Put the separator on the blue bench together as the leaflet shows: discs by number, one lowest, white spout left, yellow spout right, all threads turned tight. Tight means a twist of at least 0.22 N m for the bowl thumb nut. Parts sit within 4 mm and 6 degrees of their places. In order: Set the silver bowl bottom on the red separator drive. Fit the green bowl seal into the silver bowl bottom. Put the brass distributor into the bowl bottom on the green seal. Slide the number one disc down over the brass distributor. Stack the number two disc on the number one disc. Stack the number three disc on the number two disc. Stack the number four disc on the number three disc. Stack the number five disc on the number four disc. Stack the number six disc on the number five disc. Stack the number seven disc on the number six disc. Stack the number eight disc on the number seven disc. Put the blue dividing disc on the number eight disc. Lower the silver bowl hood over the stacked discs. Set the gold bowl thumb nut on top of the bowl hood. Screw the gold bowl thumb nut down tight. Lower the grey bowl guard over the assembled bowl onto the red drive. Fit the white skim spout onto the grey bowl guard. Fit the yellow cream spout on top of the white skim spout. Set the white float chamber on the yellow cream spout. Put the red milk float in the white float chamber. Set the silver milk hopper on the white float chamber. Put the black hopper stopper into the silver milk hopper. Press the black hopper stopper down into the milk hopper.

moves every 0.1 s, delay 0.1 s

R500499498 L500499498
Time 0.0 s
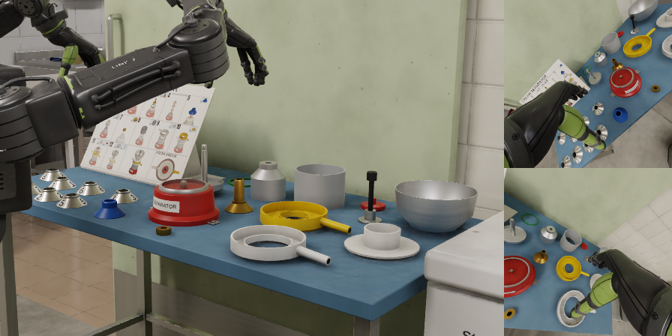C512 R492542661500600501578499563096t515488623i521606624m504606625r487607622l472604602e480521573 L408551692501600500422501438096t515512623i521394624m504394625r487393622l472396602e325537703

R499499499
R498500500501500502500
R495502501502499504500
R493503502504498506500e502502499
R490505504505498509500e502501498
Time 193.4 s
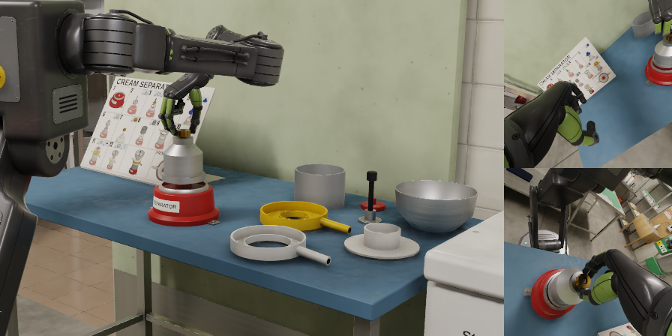C512 R463575697500600501406500467028t515524625i524568626m507567626r490540566l479539560e507532638 L385550732501600499428500431025t516481606i517426607m507457574r490460566l479460559e294500691

R502499498501555500500t502513497i499497499m499496498r500500497l500500498
R501499499501553500500t502514497i499495499m500493498l501500497
R500499500501550500500m500492498r500500497
R500499500501546500500t502511498r500500497l501501497 L499500500
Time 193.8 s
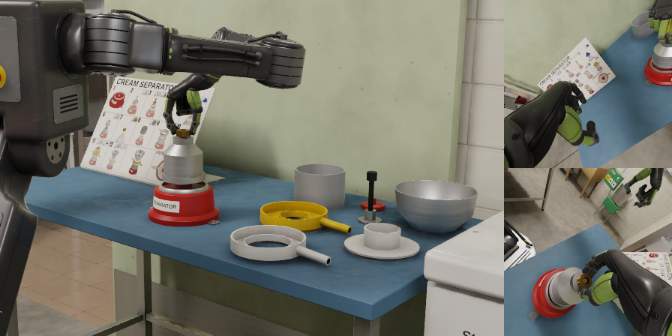C512 R464575697501600501411500545027t515527624i524569625m506568626r490540564l479539558e516530620 L386550731500600500428500431025t516481606i517426607m507457574r490460566l479460559e294500691

R500499499501543500500i499494498
R500499499500541500500r500500497l500500498
R500499499500541501500r500500497l500500498
R500499499500542500500
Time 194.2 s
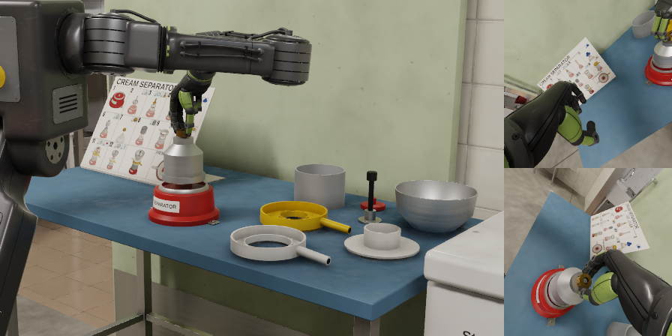C512 R464575697501600501457500590026t515526625i524568625m506567626r491540560l479540555e518528612 L386550731500600500428500431025t516481606i517426607m507457574r490460566l479460559e295500691

R500499499501545500500i499495499r499501498l500501498
R500499500501549500500
R499499500500553500500
R499499499500552500500t501510498m500494498r500501499l500501499e480507547
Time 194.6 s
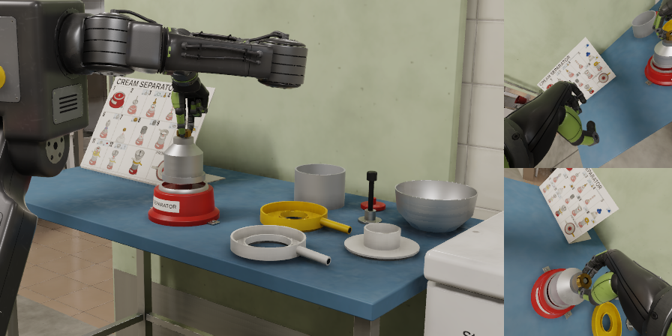C512 R464575696500600501522499597026t516526625i524568625m506567626r490541558l479541552e516531620 L386550731500600500428500431025t516481606i517426607m507457574r490460566l479460559e295500692

R500499499500518500500t500504499i500498500m500498499l500500499
R501499500500475499500t500499500i500501500m500501500r500500501l500500501
R501499499500451500500t500498500i500503500m500503500r500499501l500499501
R501499498500446500500t500496500i500505500m500505500e516488458
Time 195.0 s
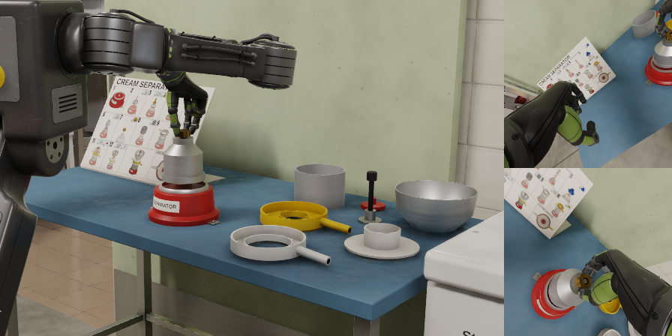C512 R464575697501600500545499589028t516524625i524568625m506567626r490541557l478541552e513532626 L385551732501600499428500431025t516481606i517426607m507457574r490460566l479460559e295500692

R501499499500449500500t499495500i500506500m500506500r500500502l500500502
R499499501500455501500t499496500i500505500m500504500r500498503l500500503
R499499501501458501500t499499500i500502500r500500505l501500503
R499497501501459501500i500499500r500500504l500500503
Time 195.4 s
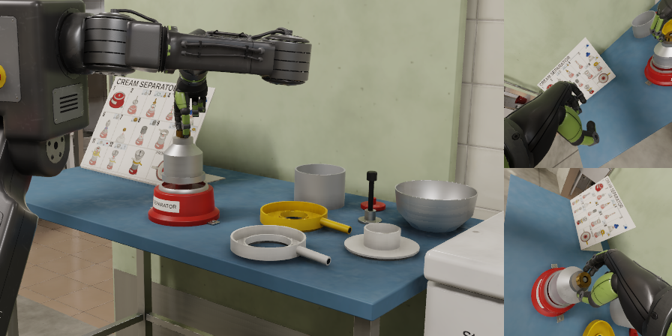C512 R464575696501600500472501596040t515519625i524575625m506574626r490540560l478540554e518528613 L386550731500600500428500431025t516481606i517426607m507457574r490460566l479460559e295499692

R499498500501459501500r500501503l500500502
R499498500501457500500r500500502l500500502
R500499499500453500500r500500502
R499499499500450500500r500500502
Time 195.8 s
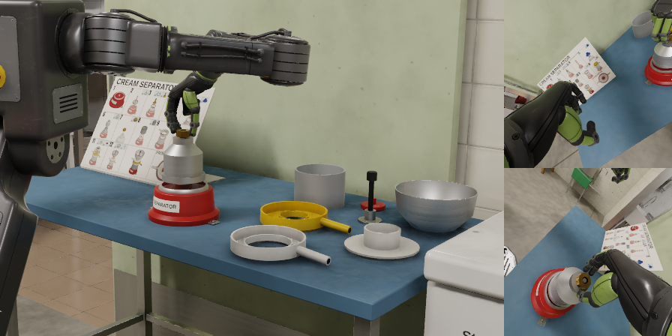C512 R464575697501600501421500562039t515520625i524574625m506574626r490540564l478540558e517529616 L386550731500600500428500431025t516481606i517426607m507457574r490460566l479460559e295499692

R498499499500447500500l501499501
R498499499500445500500t500506499i500495500m500494499l501499501
R498499499500444500500e475499547
R498499499500450499500t500505500i500495500m500495500
